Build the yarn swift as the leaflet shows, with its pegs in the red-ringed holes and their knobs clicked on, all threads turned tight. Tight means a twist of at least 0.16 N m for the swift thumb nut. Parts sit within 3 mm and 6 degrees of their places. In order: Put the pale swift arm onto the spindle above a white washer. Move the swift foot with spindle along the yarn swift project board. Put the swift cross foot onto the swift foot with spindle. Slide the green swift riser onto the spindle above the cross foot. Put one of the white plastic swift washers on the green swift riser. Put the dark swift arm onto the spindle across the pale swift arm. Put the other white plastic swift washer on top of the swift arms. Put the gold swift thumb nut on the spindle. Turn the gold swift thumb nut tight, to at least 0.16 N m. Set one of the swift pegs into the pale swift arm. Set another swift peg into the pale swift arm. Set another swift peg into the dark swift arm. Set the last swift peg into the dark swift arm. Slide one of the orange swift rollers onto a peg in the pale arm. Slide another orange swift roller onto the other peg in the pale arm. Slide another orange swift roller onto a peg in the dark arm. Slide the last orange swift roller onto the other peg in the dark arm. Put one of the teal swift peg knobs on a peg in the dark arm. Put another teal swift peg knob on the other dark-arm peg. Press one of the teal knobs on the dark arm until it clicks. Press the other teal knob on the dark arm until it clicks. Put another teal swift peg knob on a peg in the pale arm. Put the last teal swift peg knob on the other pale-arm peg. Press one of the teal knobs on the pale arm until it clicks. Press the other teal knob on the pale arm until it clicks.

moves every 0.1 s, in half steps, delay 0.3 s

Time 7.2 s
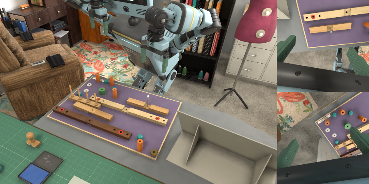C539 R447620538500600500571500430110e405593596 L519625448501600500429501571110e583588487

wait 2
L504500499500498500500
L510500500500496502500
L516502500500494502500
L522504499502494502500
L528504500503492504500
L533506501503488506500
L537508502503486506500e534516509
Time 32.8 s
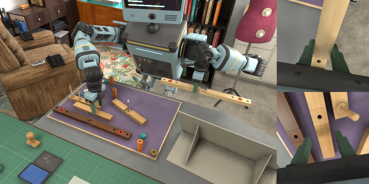C539 R450689448500600499545501589051e427617519 L580672467501600500541500591034e652641477

R502534502502500500500
R504550501
R502548500
R500532500
hold
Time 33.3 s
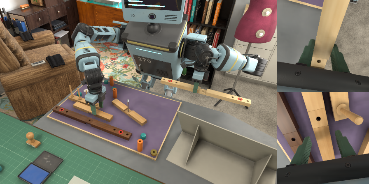C539 R451695448500600500545500589051e427620518 L580672467501600500541500591034e652641477

hold
hold
R500500500
R500500500500502500460
R500500500500502500460
R500500500500500500460
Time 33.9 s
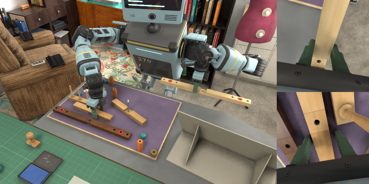C539 R451699448500600500545500589051e427622517 L580672467501600500541500591034e652641477

R500500500500500500466
R500496500
R500476500
R502450500500498500500
R514422502500488500500
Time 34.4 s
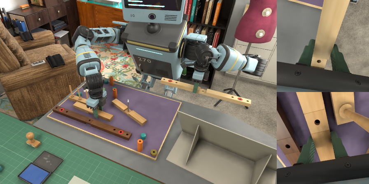C539 R451699448500600500546500589033e427622517 L580672467501600500541500591034e652641477

R531404503500476500500
R555404504500458500500
R578418506502442500500
R596438507502430500500
R604454508500422500500e548476484
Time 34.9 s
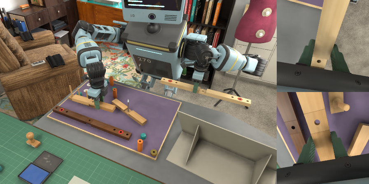C539 R457679449500600500529500596033e430613519 L580672467501600500541500591034e652641477

R609468510500418500500e550486480
R609480510500420498500e549498476
R599498509502428498500
R584508507500438500500
R557520505500456500500
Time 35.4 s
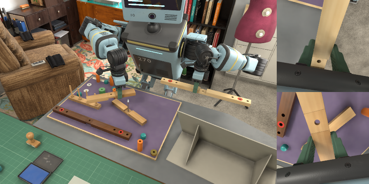C539 R485667451500600500460500591033e442609515 L580672467501600500541500591034e652640478

R535524503500474500500
R516518502500488498500
hold
hold
hold
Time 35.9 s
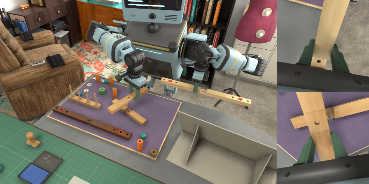C539 R499672452500600501430500571033e449612510 L580672467501600500541500591034e652641478

R497500509494500501500
R497504517490500500500
R494506525490498500500
R490510530490498500500
R492512528
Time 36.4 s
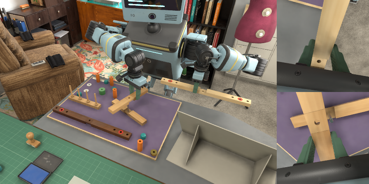C539 R498672454501600496430503571033e446611512 L580672467501600500541500591034e652641478

R495512519496500501500
R498516510
R499520504
R500516498
R501510496
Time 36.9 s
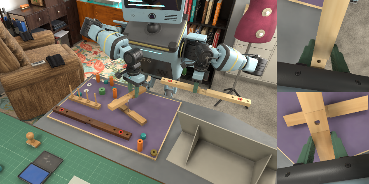C539 R497676460501600491429507570033e440609516 L580672467501600500541500591034e652641478

R502504500
R501504504
R499502504
R496502501
R498504500
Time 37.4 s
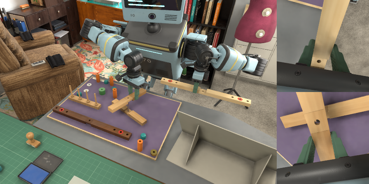C539 R497679459500600491429507570033e440610515 L580672467501600500541500591034e652641478

R500508500
R501512504498500500500
R501512506
R501514506498500500500
R498516502
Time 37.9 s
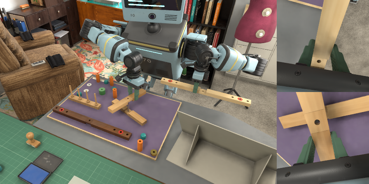C539 R497680460501600490429507570033e440611515 L580672467501600500541500591034e652641478

R498510500508500499500
R500500498516500500500
hold
hold
R500498500500500500500
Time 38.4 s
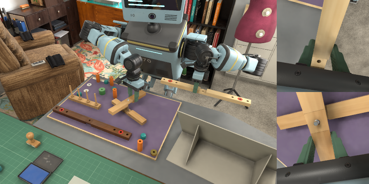C539 R497683460501600495429504570033e441613513 L580672467501600500541500591034e652641478

hold
R500502498
R500516498
R501532496502500500500
R502546498504500499500
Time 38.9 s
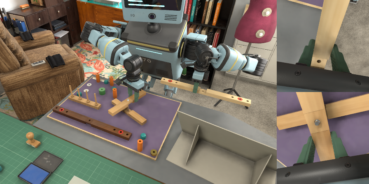C539 R497683460501600497429502570033e441613513 L580672467501600500541500591034e652641478

R500552500504500499500
R500542500
R500528500
R500512500
hold
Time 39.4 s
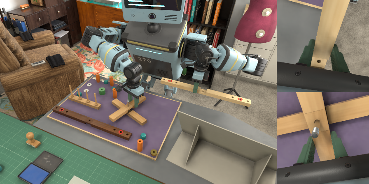C539 R497694460501600500429501570033e442620510 L580672467501600500541500591034e652641478

hold
R502500502502500500500e508494499
R505502503
R501504504
R497504505
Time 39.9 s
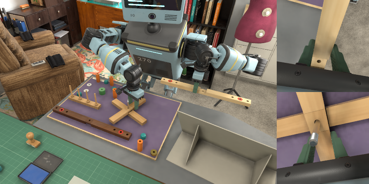C539 R497696460501600500429501571033e442620510 L580672467501600500541500591034e652641477

R496502501
R497502496
R501502496
R504500499
R500500502
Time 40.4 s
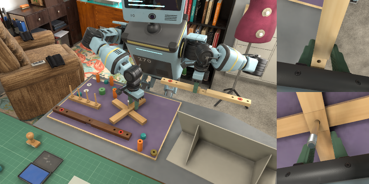C539 R497697460501600501429500570033e442620510 L580672467501600500541500591034e652641477

R497500505
R496500501
R495502495
R499502496
R502502500
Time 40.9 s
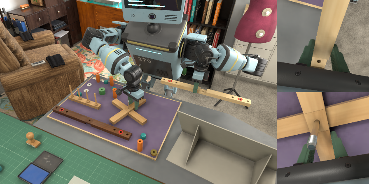C539 R497697460501600501429500571033e442620510 L580672467501600500541500591034e652641477

R502502502
R502502502
hold
hold
R502506502
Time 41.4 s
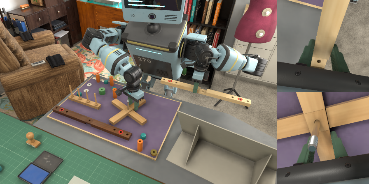C539 R497698460501600500429500571033e442621509 L580672467501600500541500591034e652641477

R503510504498500500500
R503510504
hold
hold
R502500500502500498522
hold
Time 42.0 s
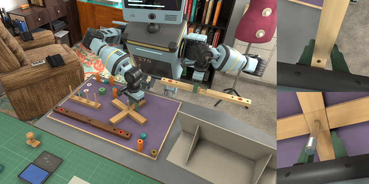C539 R497699460500600499429501571033e442621509 L580672467501600500541500591034e652641477

R500500500
R498500500500500500500
R498496500
R500470500
R494444503
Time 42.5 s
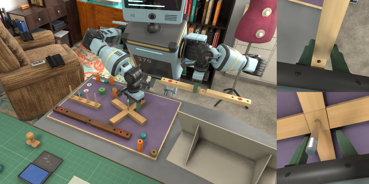C539 R497699460501600500429501570055e442621509 L580672467501600500541500591034e652641477

R469432521500496500500
R442434543500490500500
R414448562500486500500
R396468573502484502500
R389484580502484502500
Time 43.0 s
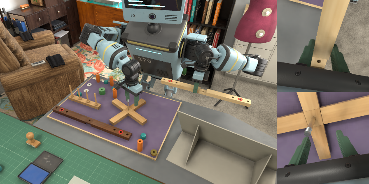C539 R491686464501600499427501568055e435614516 L580672467501600500541500591034e652641478

R387494582502482500500e406498598
R387506582502482500500
R395516579502484502500
R418530561502486502500
R446536541502490502500
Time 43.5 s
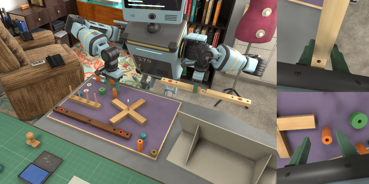C539 R462682485501600500417501556055e410612540 L580672467501600500541500591034e652641478

R472526518
R491510505
R500500500500500500500
hold
R500504500
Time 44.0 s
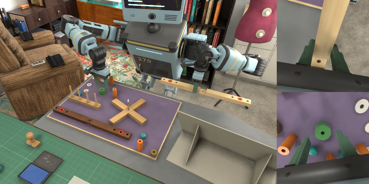C539 R449688495500600501413500550055e401618552 L580672467501600500541500591034e652641477

R500524500
R500542500498500500500e499512492
R500546500e500512490
R500538500
R500524502
R500508500
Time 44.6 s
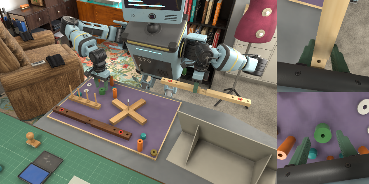C539 R449694495500600500413500550055e400620551 L580672467501600500541500591034e652641477

hold
hold
R500500500500500500460
R500500500500500500460
R500500500500500500460
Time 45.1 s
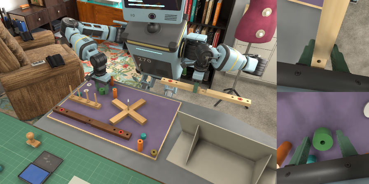C539 R449698495500600500413500550055e400621550 L580672467501600500541500591034e652641478

R500500500500500500464
R500496500
R502476498
R507450493
R523428476
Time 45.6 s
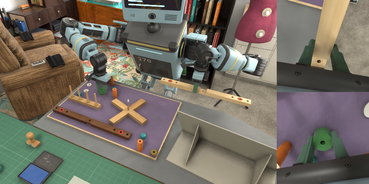C539 R449698495500600500413500550034e400621550 L580672467501600500541500591034e652641478

R542416457500498500500
R556414441502496502500e554452443
R563424434502496502500e563454438
R570430428500496500500e569462435
R572438426498496500500
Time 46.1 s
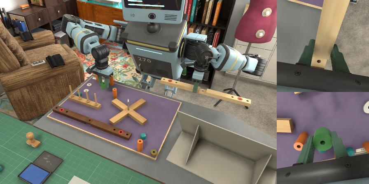C539 R457679486500600500413500548034e407613543 L580672467501600500541500591034e652641477

R573442424498494500500
R575448422
R577456419500496500500
R575468424500496500500
R560490440498496500500
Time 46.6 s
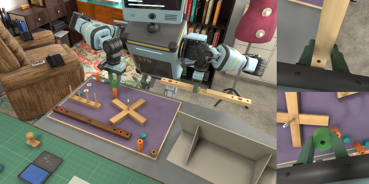C539 R477662466500600500411500545034e428606525 L580672467501600500541500591034e652640477

R540508459498496500500
R517512479
hold
hold
hold
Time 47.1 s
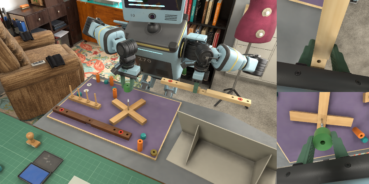C539 R490660453500600501409499541034e445608514 L580672467501600500541500591034e652641478

hold
R501520504496500499500
R501542506493500497500
R499552506493500497500e477510506
R499550504495500497500
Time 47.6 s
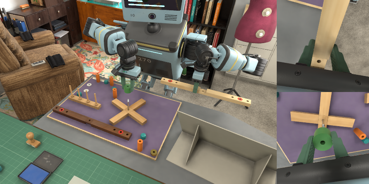C539 R490661453500600499409500542034e444608514 L580672467501600500541500591034e652640478

R500540502496500499500
R500528502
R502516500
R502510498
R500504500
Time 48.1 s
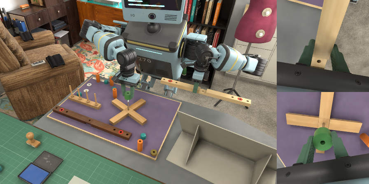C539 R490673454502600495409504542034e440611515 L580672467501600500541500591034e652641478

R499502504
R498504502
R496504499
R498506498
R500508502
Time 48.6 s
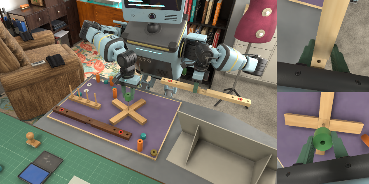C539 R490674454502600495409504542034e439612514 L580672467501600500541500591034e652641478

R503510504
R501512504
R498516502
R498518502
R498512502
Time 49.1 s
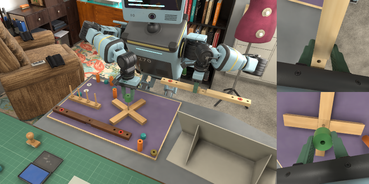C539 R490677454502600495409504542034e439613514 L580672467501600500541500591034e652641478

hold
hold
R498516500507498503500
R498536498513498504500
R498552498
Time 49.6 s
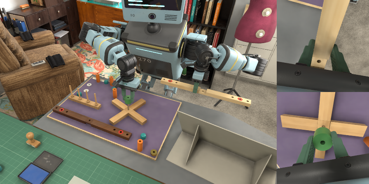C539 R490679454502600495409504542034e439614514 L580672467501600500541500591034e652641478

R500556500
R500544502
R500528502
R500514500
hold
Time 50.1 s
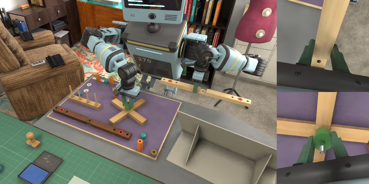C539 R490691454500600500409500541034e440621510 L580672467501600500541500591034e652641478

hold
hold
R500500500500500500521
hold
hold
hold
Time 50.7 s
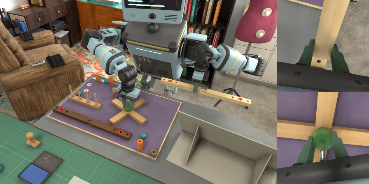C539 R490693454500600500409500541047e440622510 L580672467501600500541500591034e652641478

R500484500
R500456500
R496420503
R489390510e500442524
R477374520
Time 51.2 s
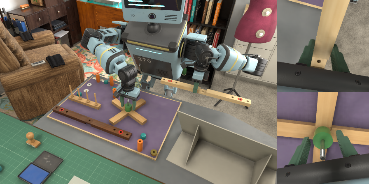C539 R490686454500600500409500541055e441620510 L580672467501600500541500591034e652641478

R463376536
R447392551
R433404563500502502500
R421424575
R412444584e415498578
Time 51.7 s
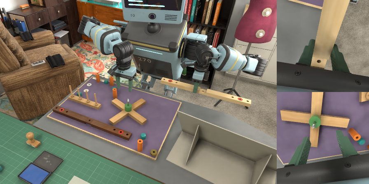C539 R482658461500600500409500541055e435605521 L580672467501600500541500591034e652641478

R405464590
R401486592
R401504594
R403524592
R407544589502502500500e433546603
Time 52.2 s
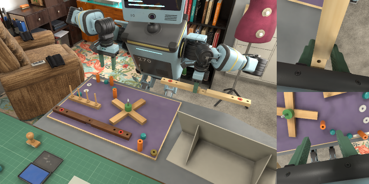C539 R459644483499600499409500541055e413603544 L580672467501600500541500591034e652641478

R412562584e441554602
R421580575e450564595
R433598565e460572583
R447612553e470572569
R461620538e480562554
